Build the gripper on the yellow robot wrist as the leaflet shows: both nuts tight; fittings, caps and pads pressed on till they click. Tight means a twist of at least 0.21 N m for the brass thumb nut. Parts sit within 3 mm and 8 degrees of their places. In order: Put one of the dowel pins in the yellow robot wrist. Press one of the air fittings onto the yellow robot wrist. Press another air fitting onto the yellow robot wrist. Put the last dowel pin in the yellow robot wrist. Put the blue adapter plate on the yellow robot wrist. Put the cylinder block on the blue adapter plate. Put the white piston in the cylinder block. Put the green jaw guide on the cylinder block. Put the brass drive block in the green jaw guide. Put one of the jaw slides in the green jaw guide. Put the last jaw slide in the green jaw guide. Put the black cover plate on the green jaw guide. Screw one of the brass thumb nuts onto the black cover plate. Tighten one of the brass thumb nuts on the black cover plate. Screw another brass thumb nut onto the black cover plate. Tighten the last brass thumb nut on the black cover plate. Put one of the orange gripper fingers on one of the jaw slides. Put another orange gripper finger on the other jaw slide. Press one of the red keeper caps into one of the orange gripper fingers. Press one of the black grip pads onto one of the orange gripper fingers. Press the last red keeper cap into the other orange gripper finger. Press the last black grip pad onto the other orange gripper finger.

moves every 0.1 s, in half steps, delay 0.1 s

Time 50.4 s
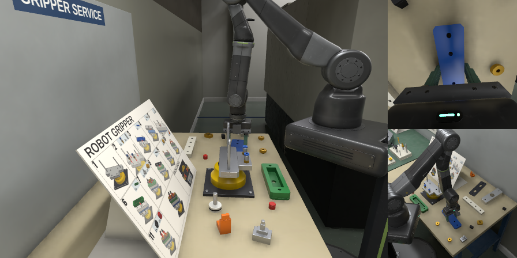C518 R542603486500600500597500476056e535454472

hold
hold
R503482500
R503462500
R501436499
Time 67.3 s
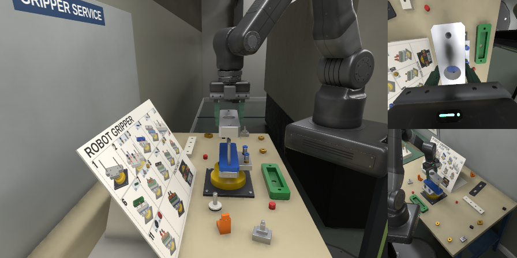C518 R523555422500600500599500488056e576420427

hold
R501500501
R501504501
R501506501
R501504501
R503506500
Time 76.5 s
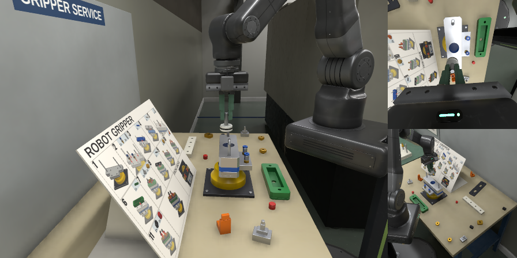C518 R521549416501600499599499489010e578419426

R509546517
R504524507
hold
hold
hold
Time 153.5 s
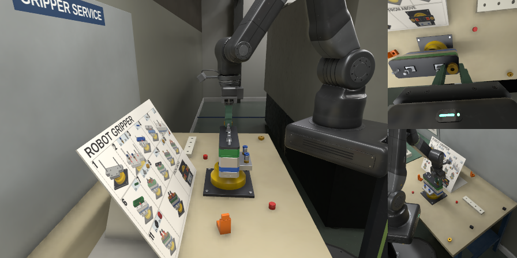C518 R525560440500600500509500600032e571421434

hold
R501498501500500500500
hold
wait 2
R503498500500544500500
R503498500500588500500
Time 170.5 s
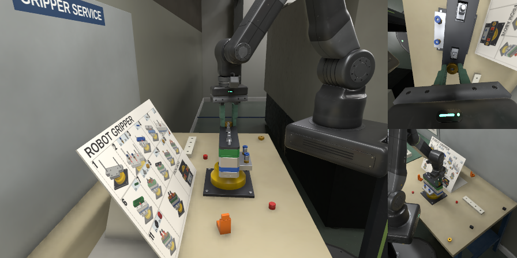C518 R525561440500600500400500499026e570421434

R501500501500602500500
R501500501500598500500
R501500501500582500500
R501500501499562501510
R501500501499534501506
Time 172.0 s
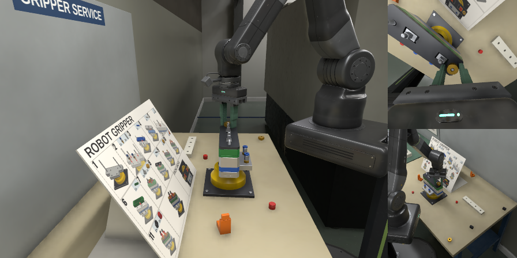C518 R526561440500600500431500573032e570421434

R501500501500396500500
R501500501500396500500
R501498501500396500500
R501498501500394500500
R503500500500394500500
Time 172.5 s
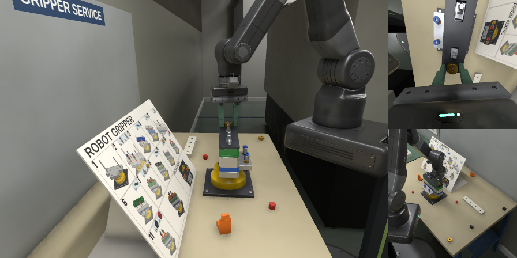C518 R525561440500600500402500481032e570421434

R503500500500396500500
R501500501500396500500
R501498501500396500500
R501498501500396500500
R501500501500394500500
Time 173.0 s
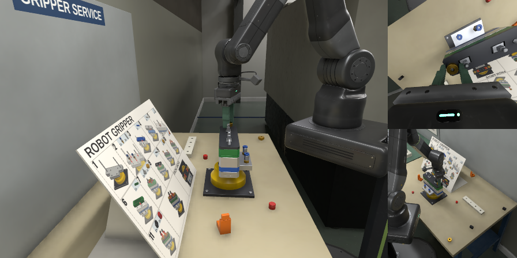C518 R526561440500600500464500407032e570421434

R501500501500394500500
R500498500500396500500
R501498501500396500500
R501500501500396500500
R501500501500396500500
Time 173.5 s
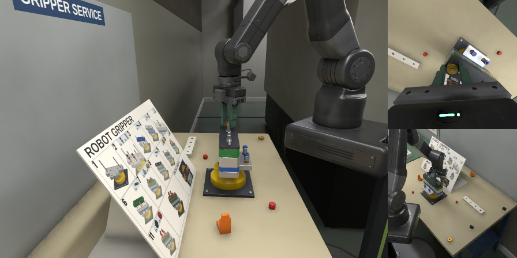C518 R526561440500600500560500420032e570421434

R501500501500394500500
R503498500500394500500
R503498500500396500500
R501500501500396500500
R501500501500394500500
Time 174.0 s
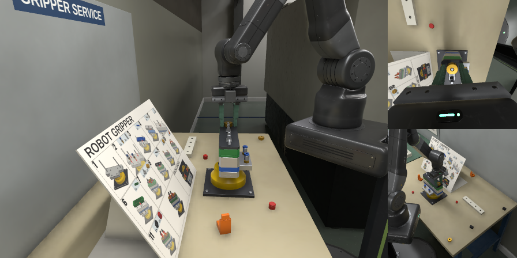C518 R526561440500600500600500508032e570421434

R501498501499394501500
R501498501499396501500
R501500501501396501500
R501500501501396501500
R503498500500402500468
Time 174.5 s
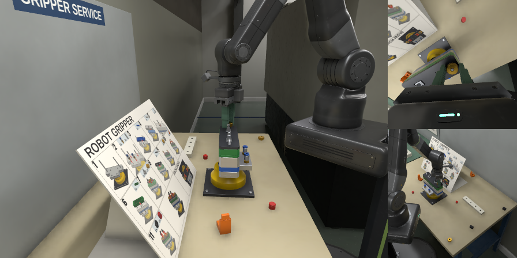C518 R526561440500600500546500589032e570421434

R501498501500436500500
R500500500500472500500
hold
hold
hold
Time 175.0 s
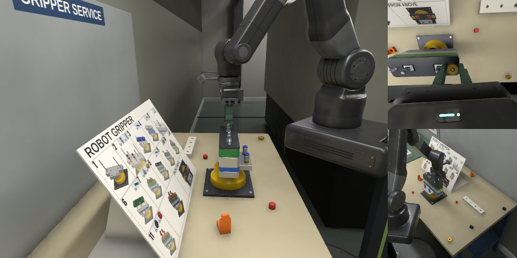C518 R525561440500600500507500600027e570421434

hold
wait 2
R501498501499540501500
R501498501499582501500
R503498500500596500500
R503498500500596500500
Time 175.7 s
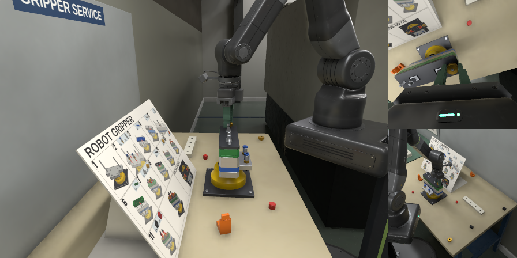C518 R525561440500600500545500589027e570421434

R503498500499596501500
R503498500499596501500
R503498500500596500500
R503498500500598500500
R503498500500598500500
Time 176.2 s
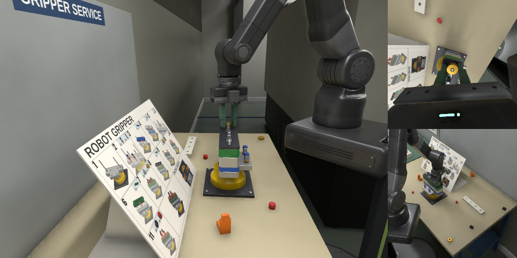C518 R525561440500600500599500517027e570421434

R501498501500596500500
R501498501500596500500
R501498501499596501500
R503500500499596501500
R503500500500596500500
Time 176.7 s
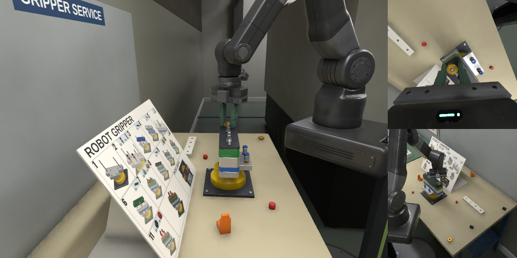C518 R525561440500600500573500431027e570421434

R503500500499596499500
R501500501499598499500
R501500501500598500500
R501500501500596500500
R501500501500590500500
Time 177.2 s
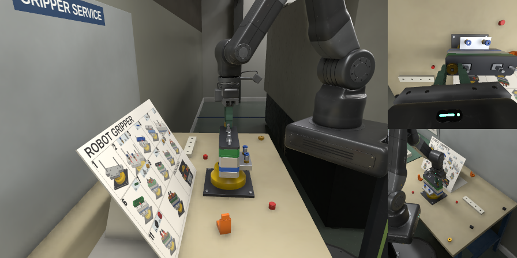C518 R526561440500600500488500401026e570421434

R501500501500582500500
R501500501500574500500
R501500501500564500500
R501500501500554500500
R503498500499544501500
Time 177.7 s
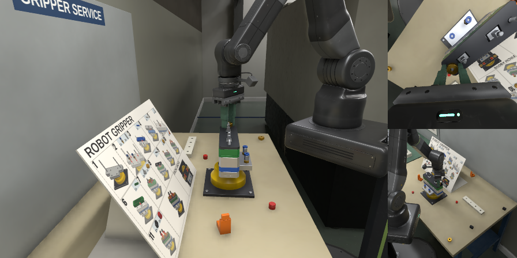C518 R525561440500600500427500432027e570421434

R503498500499524501500
R501498501500508500500
hold
hold
R501500501500514500500
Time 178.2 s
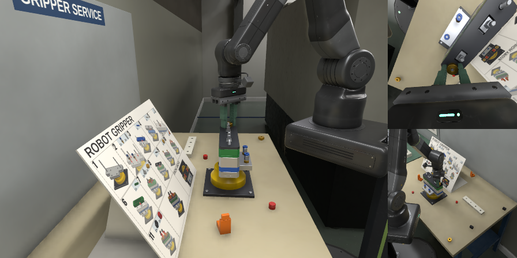C518 R526561440500600500417500444027e570421434

R501500501500530500500
R501500501500534500500
R501500501500534500500
R501500501500492500500
hold
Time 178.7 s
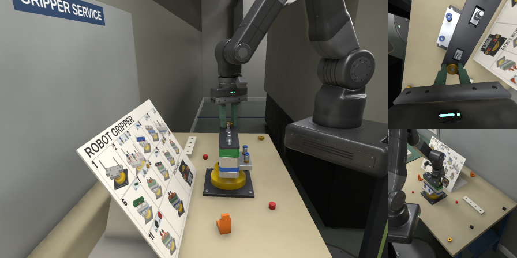C518 R526561440500600500407500463027e570421434

hold
hold
hold
R501498501500512500500
R501498501500528500500
R501498501500536500500
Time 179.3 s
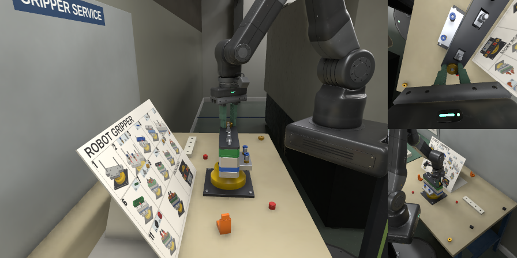C518 R525561440500600500409500459026e570421434

R501500501500534500500
R501500501500522500500
hold
hold
hold
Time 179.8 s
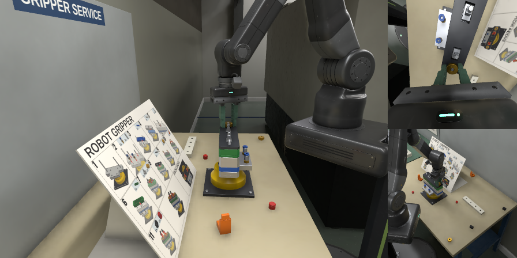C518 R525561440500600500402500479027e570421434

hold
R503498500500502500510
R503498500500502500506
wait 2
R501492501
R501478501
R509462511499498501500
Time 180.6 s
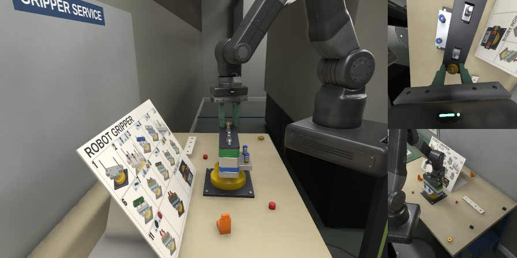C518 R526561440500600500402500480033e570421434

R522454532499492501500
R537468554500484500500
R548500572501476499500
R554526580501470499511
R552540582500468500500
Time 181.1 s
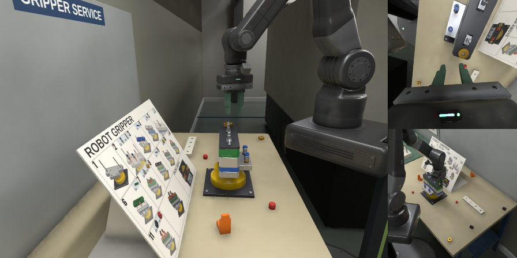C518 R533553451500600500405500469033e581416441

R552546579501466501500
R552550576501464501500
R551550575501464499500
R549550573501464499500
R548550572501464501500
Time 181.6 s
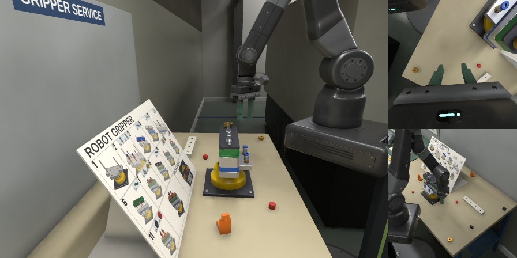C518 R547566472500600499420500440044e571420452

R549550573501464501500
R551550575503464500500
R551550575503464500500
R551550575501464499500
R551552577501464499500
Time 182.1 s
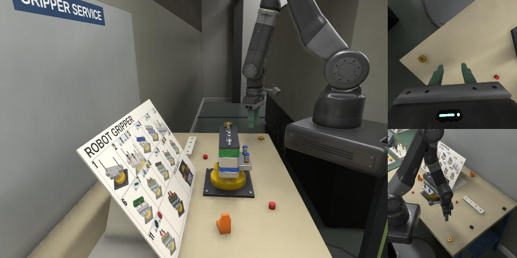C518 R560580492500600500445499416044e561430474

R549552576500466500500
R548550572501470501500
R540546559503476500500
R527540539501484499500
R516528521500492500500
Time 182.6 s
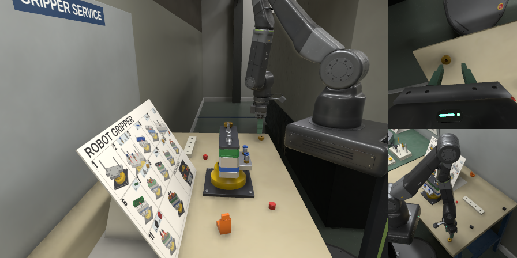C518 R573594512500600500472499404044e561444501

R507512507
hold
hold
R500500500
R501502499
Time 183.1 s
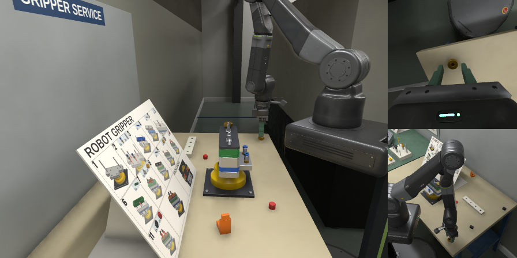C518 R575597515500600499476499403044e562448505

R503510497
R504518496
R503522497
R501520499
R501512499
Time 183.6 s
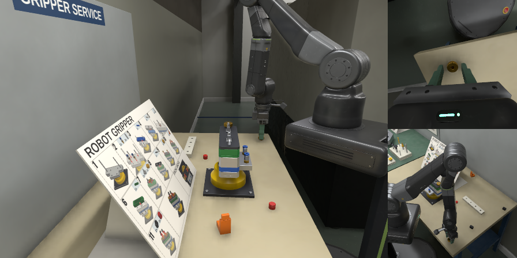C518 R575601514500600499476499403044e559451508

hold
hold
R501498499500500500460
R501500499500500500460
R501500499500500500460
R500498500500500500460
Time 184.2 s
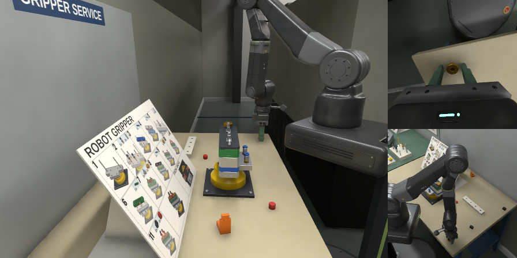C518 R575603514500600499476499403040e559453509

R501498499
hold
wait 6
R500498497
hold
hold
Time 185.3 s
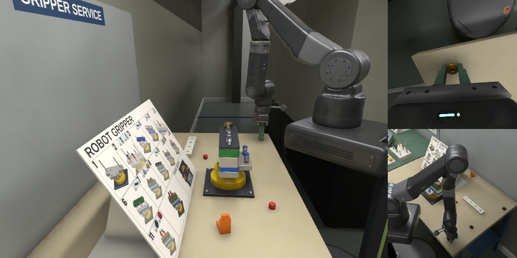C518 R575603514500600499476499403027e558453508

hold
R501482499
R500462497
R494440486503494500500
R489422473503486500500
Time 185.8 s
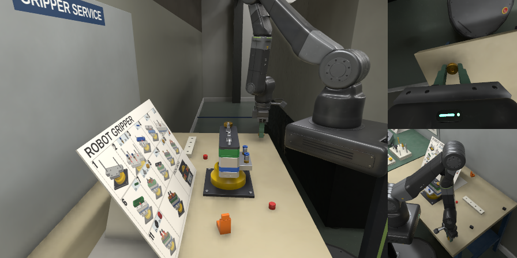C518 R575597514500600500476500403027e560449506

R480418454500478500500
R472424439499472501500
R465434426500468500500
R462444418499466499500
R459454412497466500500
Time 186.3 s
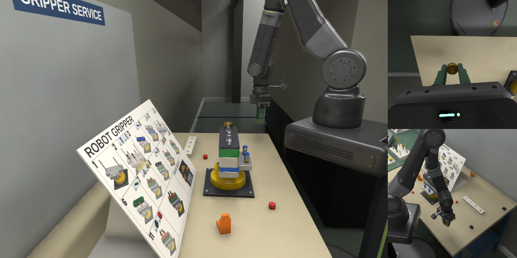C518 R567577498500600501501501400027e567429481

R457462411499466501500
R457466408499464501500
R457470408499462501500
R457472411497462500500
R459472412499464499500
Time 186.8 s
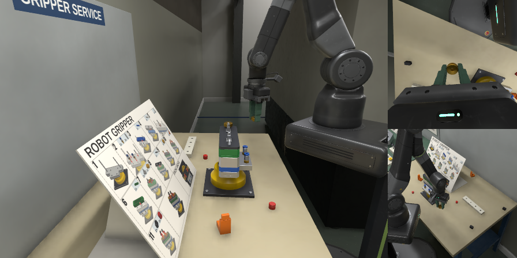C518 R555567473500600501535501406027e572420455

R459472412499464499500
R457472411497464500500
R456470412497462500500
R456470412499462501500
R456472410499464501500
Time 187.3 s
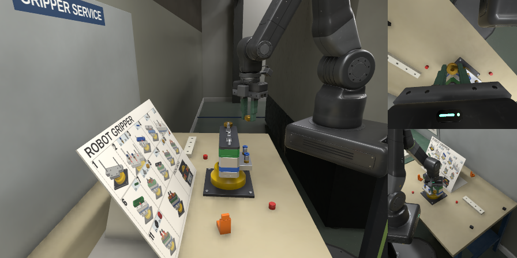C518 R543559449500600501565500424027e580416440

R454472408497464500500
R454470408497464500500
R454472408497464500500
R453476407499466499500
R453482407500468500500
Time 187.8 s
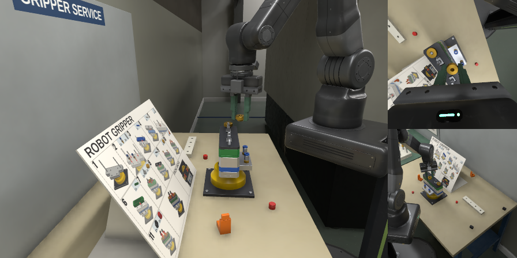C518 R531551423500600500587500451027e584416430

R456494410499472501500
R462510421497476500500
R476526447497484500500
R486534474
R494522492499498501500
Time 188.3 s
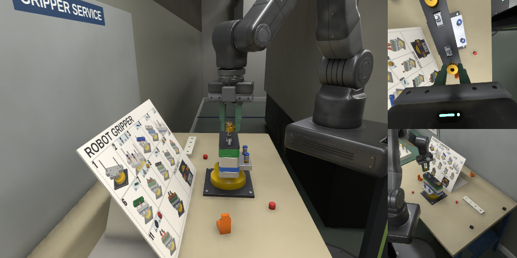C518 R521553403500600500596500471027e577421419

hold
hold
hold
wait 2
R502500504
hold
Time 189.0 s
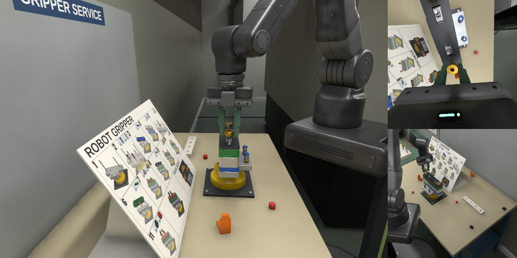C518 R521555402500600500596500471027e575422418

hold
hold
R501500501
R501504501
R501508501
R500510503
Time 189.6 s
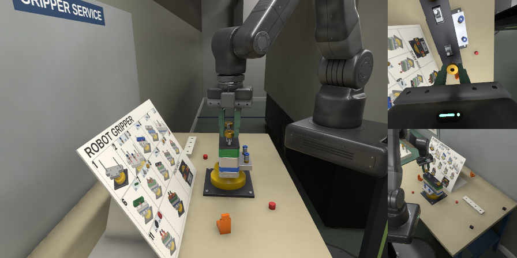C518 R521556403500600500596500471027e574423417

R500510503
R501510501
R501510501
R501510501
R503510503
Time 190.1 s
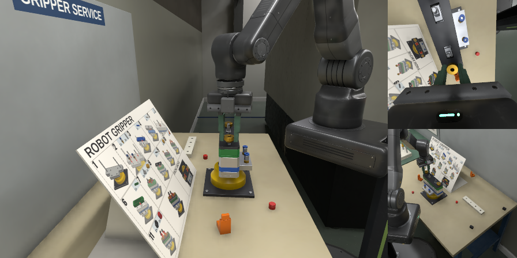C518 R521559403500600500596500471027e572424416

R501508501
R501498501
hold
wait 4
R501500501500540500500
R501500501500582500500
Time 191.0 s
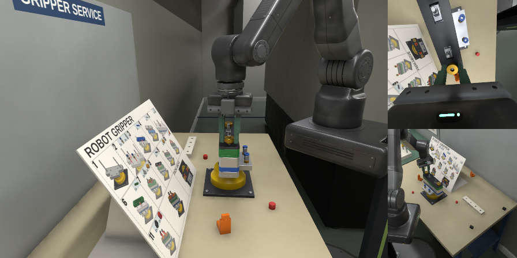C518 R521560403500600500596500471027e571425416

R501500501500596500500
R501500501500596500500
R501502501500596500500
R501502501500596500500
R501502501500596500500
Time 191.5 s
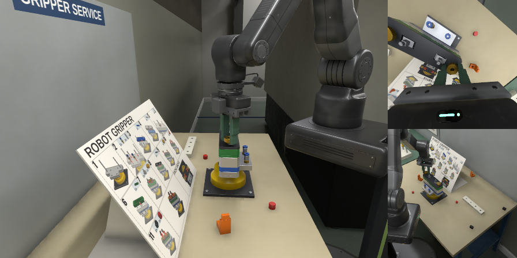C518 R521560403500600500540500408027e571425416

R501502501500596500500
R501502501500598500500
R501502501500598500500
R501502501500596500500
R501502501500596500500
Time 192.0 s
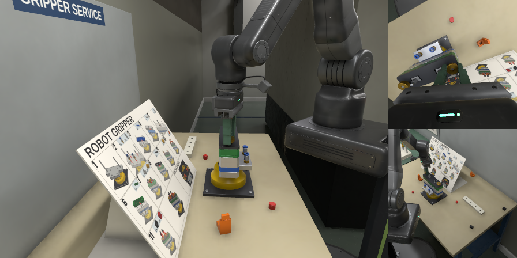C518 R521560403500600500450500413027e571425416

R501502501500596500500
R501502501500596500500
R501502501500596500500
R501502501500596500500
R501502501500596500500
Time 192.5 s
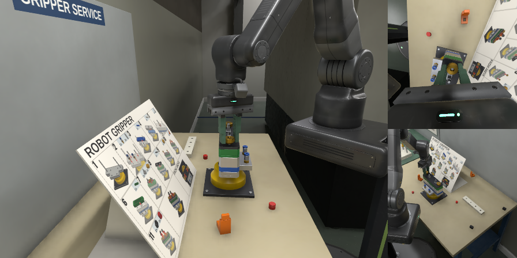C518 R521560403500600500401500488027e571425416

R501502501500594500500
R500502500500580500500
R500502500500560500510
R500502500500534500505
hold
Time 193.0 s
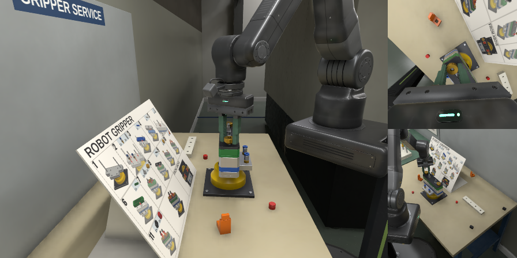C518 R521560403500600500421500562027e571425415

hold
hold
hold
R501498501500492500500
R501498501500456500500
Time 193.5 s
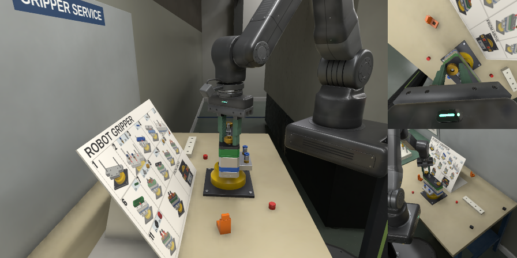C518 R521561403500600500424500566032e571425415

R501496501499416499500
R501498501499398499500
R500498503499396501500
R500500503499394501500
R501500501500394500500
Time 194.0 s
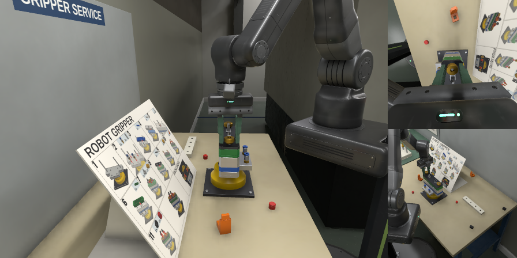C518 R521560403500600500400500498032e571425415

R501500501500396500500
R501498501500396500500
R501498501500396500500
R501500501500396500500
R501500501500394500500
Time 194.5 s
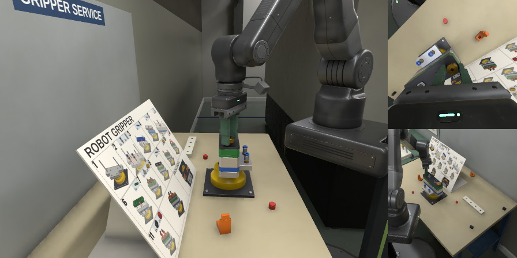C518 R521560403500600500449500414032e571425415

R501498501500394500500
R501498501500396500500
R501500501500396500500
R500500503500396500500
R500498503500396500500
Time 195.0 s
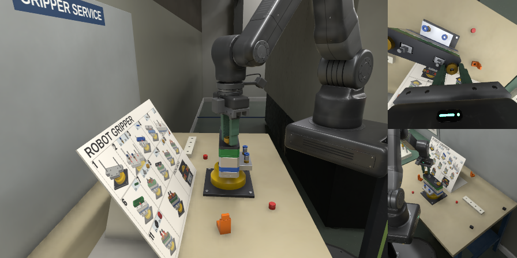C518 R521560403500600500546500411032e571425415

R501498501500394500500
R501500501500394500500
R501500501500396500500
R501498501500396500500
R501498501500394500500
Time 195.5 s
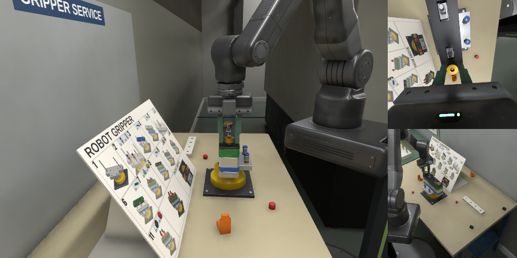C518 R521560403500600500600500492032e571425415

R501500501499394501500
R501500501499396501500
R500498503500396500500
R500498503500396500500
R501500501500396500500
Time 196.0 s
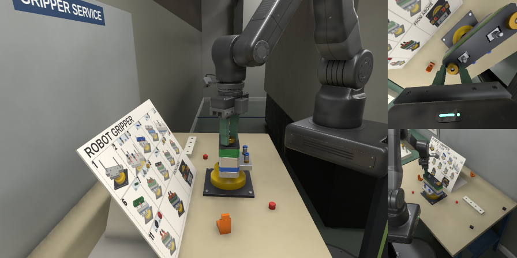C518 R521560403500600500560500580032e571425415

R501500501500396500500
R501500501500402500468
R501498501500434500500
R501498501500472500500
R501498501499492501500
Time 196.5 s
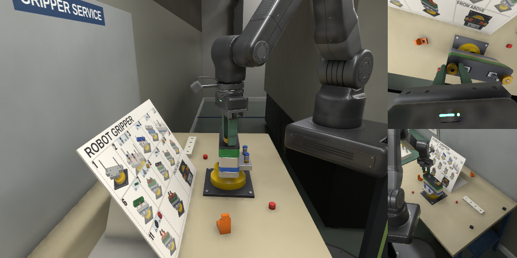C518 R521560403500600500477500597027e571425415

hold
hold
hold
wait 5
R503498500500544500500
R503498500500588500500
